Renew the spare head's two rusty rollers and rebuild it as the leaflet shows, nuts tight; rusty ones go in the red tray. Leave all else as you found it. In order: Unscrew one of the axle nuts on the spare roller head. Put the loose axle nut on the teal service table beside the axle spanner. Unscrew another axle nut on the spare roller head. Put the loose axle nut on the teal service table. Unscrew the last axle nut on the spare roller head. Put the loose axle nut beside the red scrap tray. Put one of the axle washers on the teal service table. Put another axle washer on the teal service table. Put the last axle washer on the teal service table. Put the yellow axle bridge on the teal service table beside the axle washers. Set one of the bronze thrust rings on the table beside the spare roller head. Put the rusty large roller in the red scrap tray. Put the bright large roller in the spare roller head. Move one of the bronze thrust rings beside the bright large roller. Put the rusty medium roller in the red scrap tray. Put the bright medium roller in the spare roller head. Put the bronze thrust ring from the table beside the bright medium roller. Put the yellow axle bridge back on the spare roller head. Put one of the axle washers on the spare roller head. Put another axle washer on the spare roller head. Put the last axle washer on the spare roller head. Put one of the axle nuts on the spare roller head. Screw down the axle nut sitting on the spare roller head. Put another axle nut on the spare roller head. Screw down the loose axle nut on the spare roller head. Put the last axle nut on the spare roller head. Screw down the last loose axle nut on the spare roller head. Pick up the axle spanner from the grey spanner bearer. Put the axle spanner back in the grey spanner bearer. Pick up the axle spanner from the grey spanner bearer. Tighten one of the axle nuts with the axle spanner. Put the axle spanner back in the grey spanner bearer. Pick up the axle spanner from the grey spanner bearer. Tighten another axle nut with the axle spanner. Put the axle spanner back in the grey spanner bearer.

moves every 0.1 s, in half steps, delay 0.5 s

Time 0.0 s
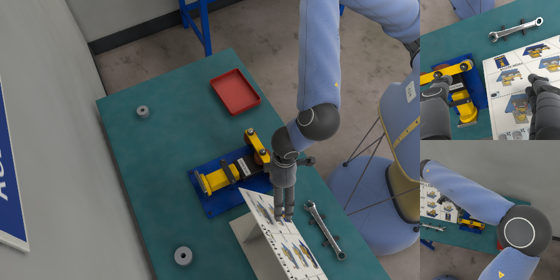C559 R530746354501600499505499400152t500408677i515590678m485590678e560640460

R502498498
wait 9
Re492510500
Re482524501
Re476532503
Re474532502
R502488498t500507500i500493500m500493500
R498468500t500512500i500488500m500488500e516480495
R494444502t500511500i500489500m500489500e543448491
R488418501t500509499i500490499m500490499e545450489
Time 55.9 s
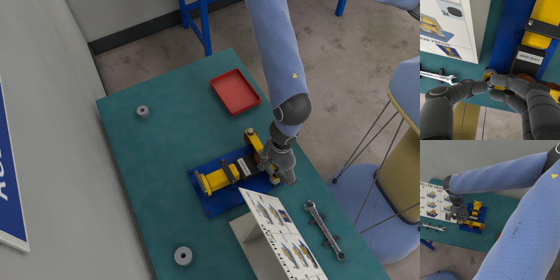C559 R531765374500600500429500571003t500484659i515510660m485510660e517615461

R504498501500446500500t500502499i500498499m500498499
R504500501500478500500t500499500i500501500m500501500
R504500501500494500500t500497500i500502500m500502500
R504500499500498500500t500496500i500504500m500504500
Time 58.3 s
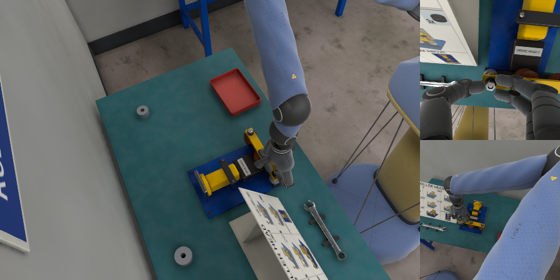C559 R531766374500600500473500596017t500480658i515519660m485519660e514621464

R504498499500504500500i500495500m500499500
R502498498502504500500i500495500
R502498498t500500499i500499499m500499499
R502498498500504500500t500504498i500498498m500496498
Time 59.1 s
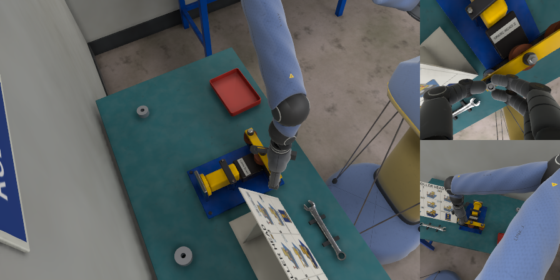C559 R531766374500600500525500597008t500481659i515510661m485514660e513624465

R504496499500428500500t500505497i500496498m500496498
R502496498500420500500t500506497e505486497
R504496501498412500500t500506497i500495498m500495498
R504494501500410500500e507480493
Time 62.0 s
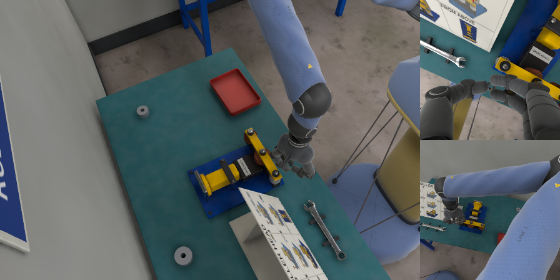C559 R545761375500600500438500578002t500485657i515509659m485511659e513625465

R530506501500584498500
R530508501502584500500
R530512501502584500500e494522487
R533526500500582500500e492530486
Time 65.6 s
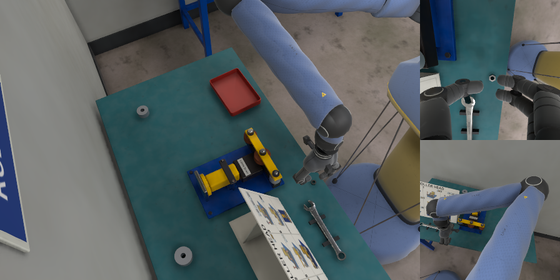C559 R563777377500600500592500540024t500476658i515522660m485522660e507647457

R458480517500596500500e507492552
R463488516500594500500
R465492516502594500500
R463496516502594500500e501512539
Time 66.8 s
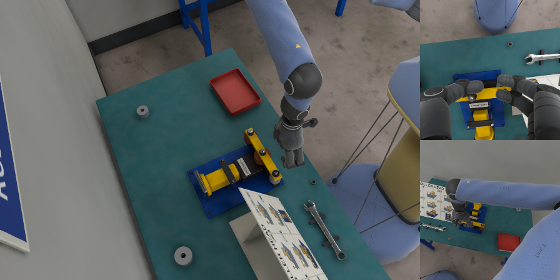C559 R537758389501600500506500400024t500476658i515522660m485522660e511638488

R462512518500532502500e508486522
R474508512e508482512
hold
R502498498
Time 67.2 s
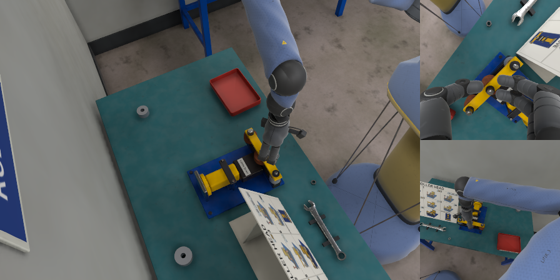C559 R528758393501600500439500421024t500476658i515522660m485522660e512641494

hold
Rt500501500i500499500m500499500
R504508499502490500500
R506522499502476500500t500500501
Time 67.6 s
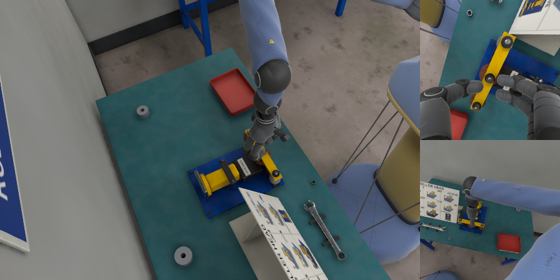C559 R522760396500600500428500430024t500476658i515522660m485522660e513638496

R506526499500478500500t500501500i500499500m500499500
R504522501
R502512500500498500500t500505500i500496501m500495501
R502504498500496500500
Rt500504500i500495500m500495500
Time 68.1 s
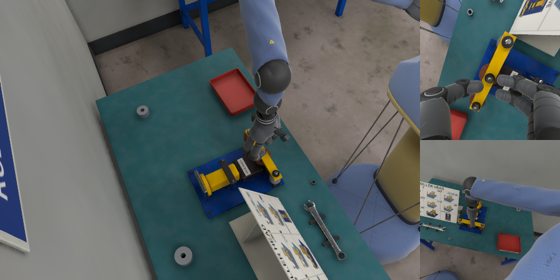C559 R522762396500600500432500426022t500477658i515522660m485522660e513639495

R504496499500496502500t500504500i500495500m500494500
R504496499500496502500i500495500m500494500
R502498498500496500500t500503500i500495500m500495500
R502498498500496500500t500504500i500495500m500494500
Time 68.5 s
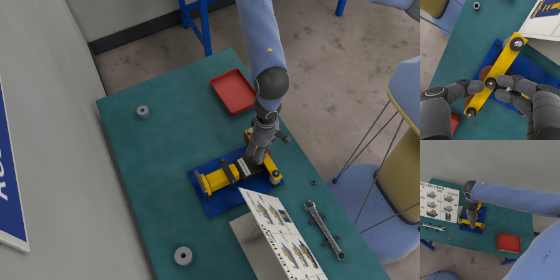C559 R522766396500600500438500421018t500479659i515520660m485519660e512642495

R502498498500494500500t500499500i500495500m500500499
R502498500500468500500i500495500m500500499e502496500
R502498500500434500500t500502498i500499499m500497498
R502498500500414500500t500504498i500499498m500496498e504488501
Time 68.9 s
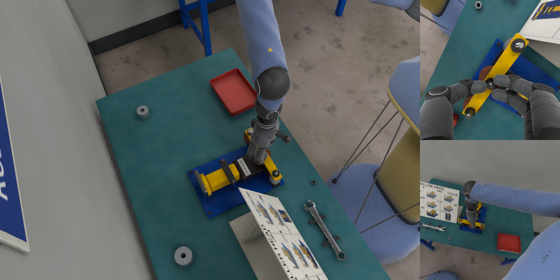C559 R522766396500600500441500419007t500484659i515514660m485513661e512642495

R502498500500408500500i500499498m500496499
R502498500500406500500
R502498498500406500500e502488498
R502498498500408500500t500504498i500499500m500496499
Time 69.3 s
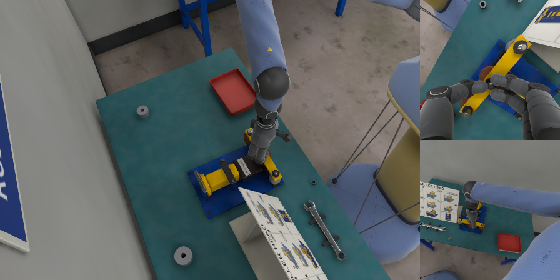C559 R522766396500600500457500410005t500483659i515509661m485512660e512640495

R503498496500408502500e503488496
R502498498500408502500t500505498i500498500m500497499
R503500496500408500500t500506497i500498499m500497499e503488494
R505500497502408500500t500506497i500497499m500497499
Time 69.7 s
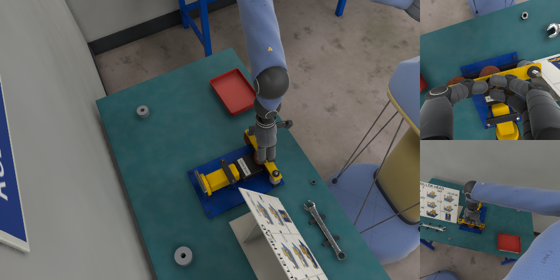C559 R522766396500600500526500404002t500485658i515509659m485510660e513637494

R505498497500408502500t500507497m500497499
R504498499500406500500t500508496i500497498m500497499e502490498
R506498499500406500500t500508496i500496498m500496499
R506498499500408500500e503486492
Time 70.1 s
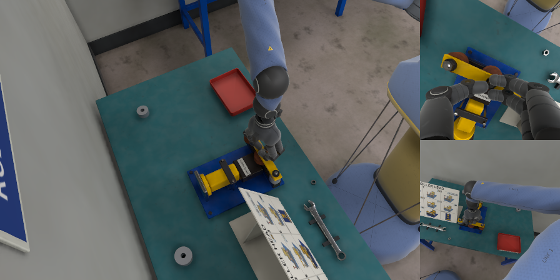C559 R521766396500600499583500444000t500485658i515507659m485507659e514633493

R506498499500408500500
R508498499500406500500
R508498501500408500500t500508496i500498500m500498499e503488494
R508498503500408500500m500498499e504486489
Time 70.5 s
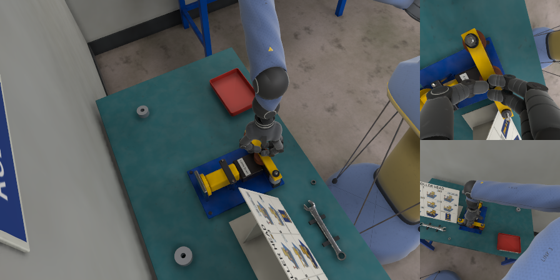C559 R521766395500600500599500512000t500486659i515506658m485506658e514630491

R508498503500408502500i500499500e505484493
R506500503500408502500
R505500505500408500500
R505498505500406500500e505486495
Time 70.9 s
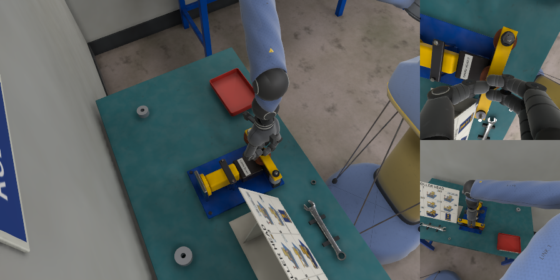C559 R521766395501600499567500574000t500487658i515503657m485503658e515627489

R503498505502406500500
R503500505502408500500
R501500504500408500500e504488499
R501498506500408500500
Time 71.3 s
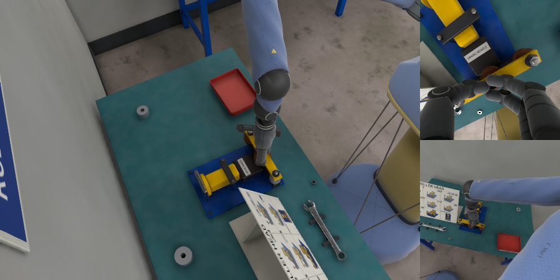C559 R522766394500600500503500600000t500487659i515503657m485502658e516623487

R501498506500408500500
R499498504500408500500e505484493
R499498504500408500500
R500498502500434500500t500506496i500502500m500502500
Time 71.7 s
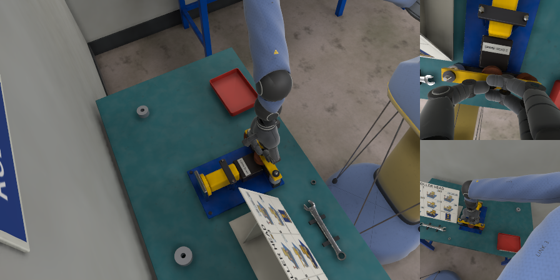C559 R522766394500600500436500577000t500488659i515503657m485501658e517619485

R498498502500472500500t500499499i500508502m500510502e496514510
R498498500502492500500t500493500i500514502m500515502e491524515
R498498500500496500500t500492501i500515503m500515502e493524515
Rt500493500i500514503m500515502e494520511
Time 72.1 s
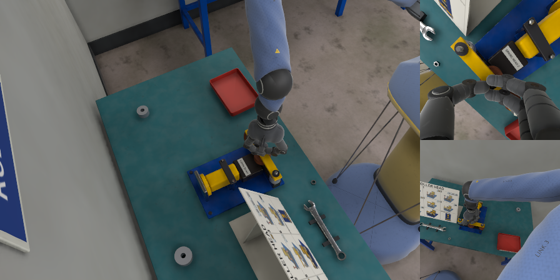C559 R523766395500600500401500516000t500487659i515503657m485501657e518615483

Ri500511503m500508501
R505498497t500499500i500503501m500503501
Ri500499500
hold
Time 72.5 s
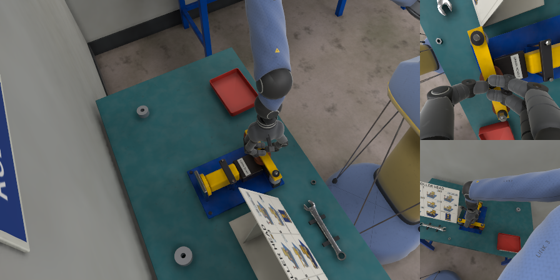C559 R522766396500600500400500494004t500484658i515511658m485510658e518618485

R502496498502530502500m500499500
R501498496502568502500i500499500
R501498496500590500500
R501498496500594500500e494522513
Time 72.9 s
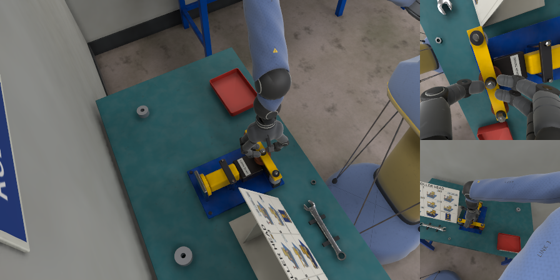C559 R522766395501600500400501493019t500479659i515521660m485520660e517619485

R500498498500594500500
R503498496500594500500e494522511
R502498498500596500500
R500498498502594500500e494520509
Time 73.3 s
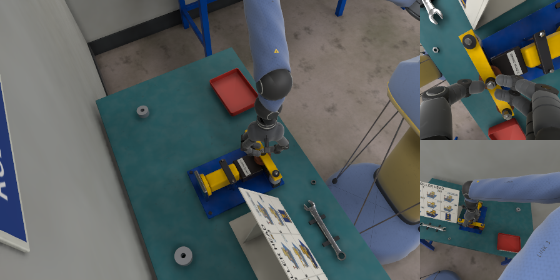C559 R522766395500600500404500527018t500479659i515519660m485519660e516622486

R500498498500594500500
R500498498500594502500e496520510
R502498502502594500500
R502498498500594500500e496518510
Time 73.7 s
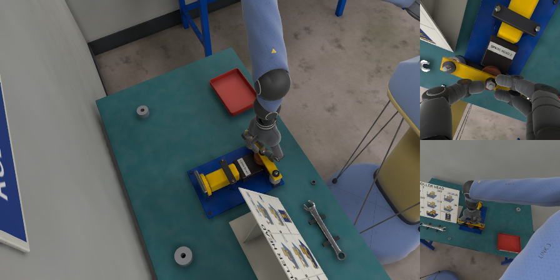C559 R522766395500600500446500584017t500479659i515519660m485519660e515626488

R502498498500594500500
R502498500500594500500
R502498500500594500500e498518512
R502498500500594500500
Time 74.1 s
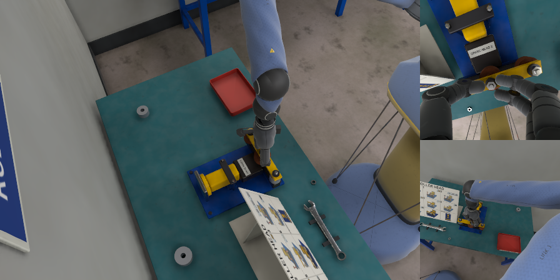C559 R521766395500600500516500599017t500479659i515519660m485519660e514629490

R502496500500594500500
R504498501502596500500e496518510
R504498501502596500500
R504498499500594500500e499516508
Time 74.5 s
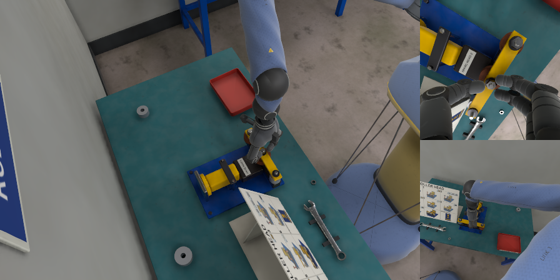C559 R521766395501600500578500563017t500479659i515519660m485519660e513633492

R504498499500594500500
R504498499500594500500
R504498501500594500500e498516510
R504498501500594500500
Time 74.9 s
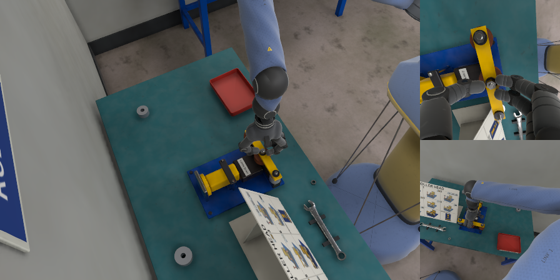C559 R521766396500600500600500494017t500479659i515519660m485519660e513637494

R504496499500594500500e499514508
R504498499500594500500
R503498496500594500500e499514508
R505498497500594500500t500502500i500498500m500498500
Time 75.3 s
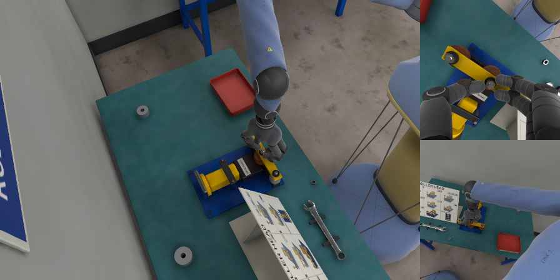C559 R522766396500600500571500429017t500479659i515519660m485519660e512640495

R504498499500566500500t500505500i500495500m500495500
R502498500500528500500m500495500
R502498498500510500500t500504500i500495500m500495500
Rt500499500i500495500m500495500
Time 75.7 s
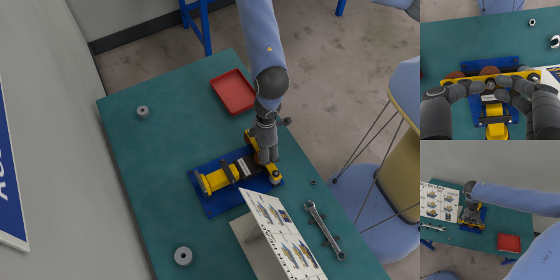C559 R522766396500600500506500400017t500479659i515519660m485519660e512642496

R503496496500502500500i500495500m500495500
R503496496500502500500i500495500m500495500
R502498498500476500500i500495500m500495500
R502498500500436500500t500503498i500499499m500499499e502490500
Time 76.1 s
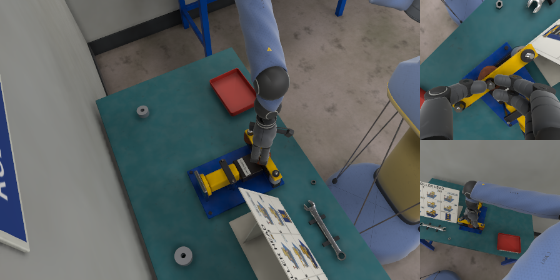C559 R522766396500600500466500406009t500483659i515515660m485515660e512644496

R502498500500414500500t500505498i500499499m500499499
R502498500500408502500i500498498
R502498500500410502500t500506498i500496497m500498499e504488501
R500498500502410500500i500495497m500497499
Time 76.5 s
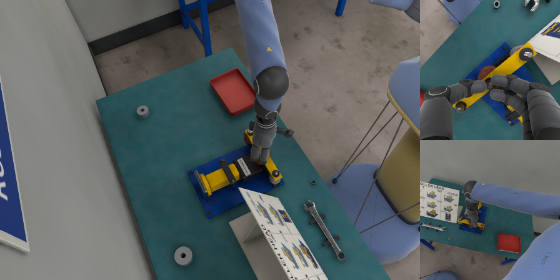C559 R522766396500600500467500406005t500482659i515509660m485510660e512644496

R500498498502408500500i500494497m500496498
R500498498500408500500t500506497e502492500
R500498498500410500500
R500498498500408500500t500507497i500492496m500495498e502490498
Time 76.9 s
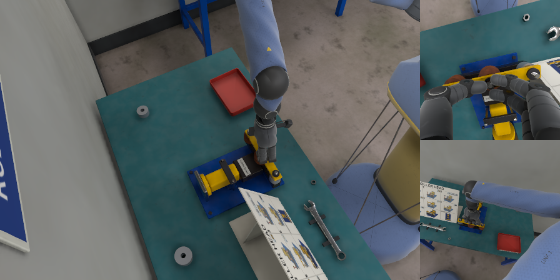C559 R522766396500600499530499405004t500484658i515510660m485509660e512641496

R500500498500404500500
R501500496500404502500e502486498
R503500496500404502500
R503500496500404500500
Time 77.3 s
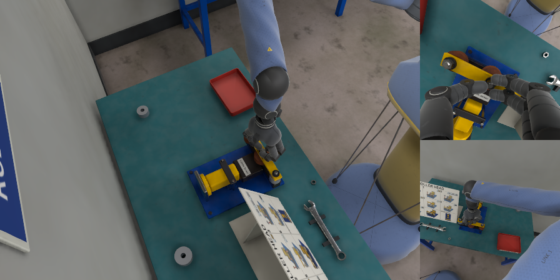C559 R522766396500600500585500447003t500484658i515511661m485509660e513638494

R503500496500406500500e503488496
R503500496500406500500
R503500496500404500500e503484496
R503500496500404500500
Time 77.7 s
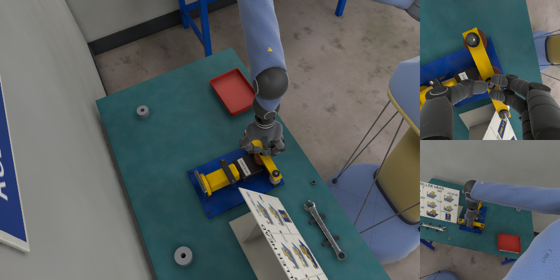C559 R521766395500600500599500517003t500485659i515511661m485510660e513634493

R502500498500404502500
R502500498500404502500e503488494
R502500498500404500500i500491495m500494497
R503500496500404500500e503486494
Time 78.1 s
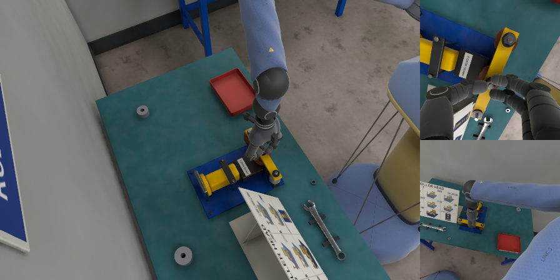C559 R522766395501600500562499578003t500485659i515511661m485510660e514631491

R502500498500406500500
R504500499500406500500e503486494
R504500499500404500500
R504500499500404500500
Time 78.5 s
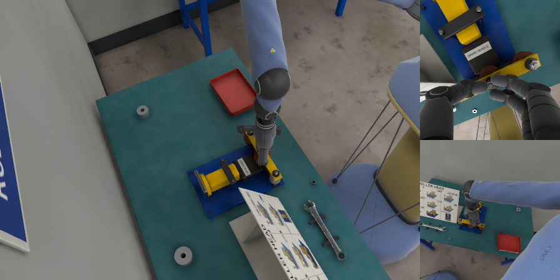C559 R522766395500600500493500600003t500485659i515511661m485510660e515627489

R504500499500404500500e505486495
R504500499500404500500
R504500499500420500500t500504498i500495497m500497498
R504500499500456500500t500501500i500499500m500499500e502492500
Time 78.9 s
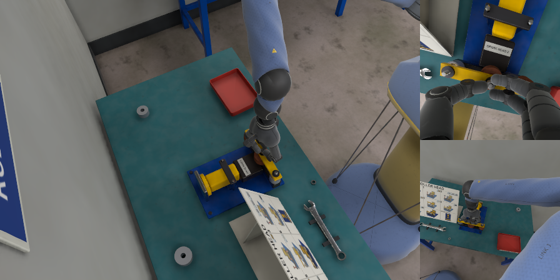C559 R522766395500600500428500569003t500484659i515511661m485509660e516623487

R504500499500484500500t500499500i500501500m500501500
R504500499500494500500t500497500i500503500m500503500
Rt500496500i500504500m500505500
Rt500493500i500508500m500510501
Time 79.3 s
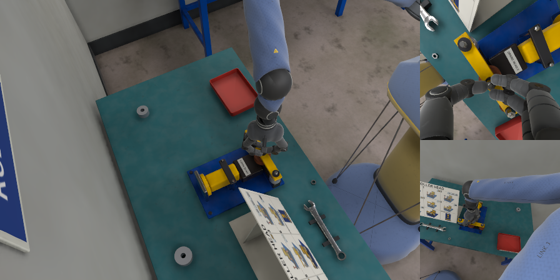C559 R522766395500600500400500504003t500484659i515511661m485509660e517620485

Rt500497500m500510501
Ri500504499m500506500
Rt500501500
R502496498500514500500m500499500
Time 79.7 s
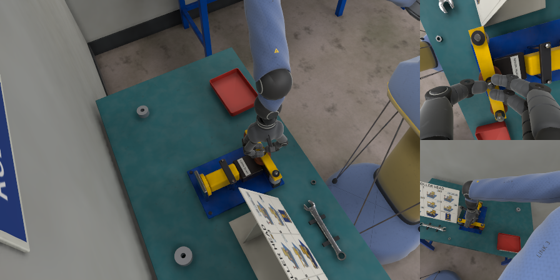C559 R522766395500600500401500490006t500483659i515512661m485510660e517619485

R500498498500550500500m500499500
R500498498500582500500
R503498496500594500500e494518509
R503498496500594500500
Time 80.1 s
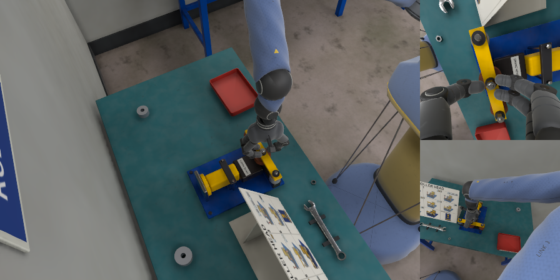C559 R522766395500600500401500490018t500479659i515519660m485520660e517619485

R501498496502592500500
R500498498502592500500
R500498498500592502500e496518511
R502500500500594502500
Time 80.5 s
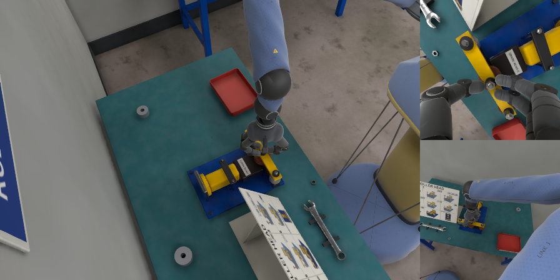C559 R522766395500600500406500534017t500479659i515519660m485519660e516622486

R502498498500594500500
R500496498500592500500e496520511
R500498500500592500500
R502498498500594500500e496518510
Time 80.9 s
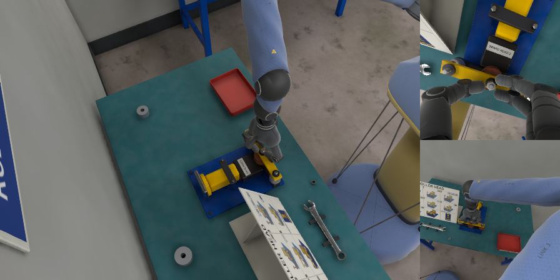C559 R522766395500600500451500587017t500479659i515519660m485519660e515626488

R502498500500594500500
R502498500500592500500
R502498500500592500500e498516510
R502498500502594500500
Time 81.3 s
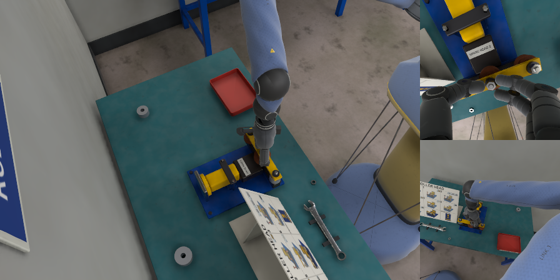C559 R521766395500600500521500598017t500479659i515519660m485519660e514630491

R504498499502594500500
R504498501500592500500e498518512
R502498500500592500500
R504498501500594500500
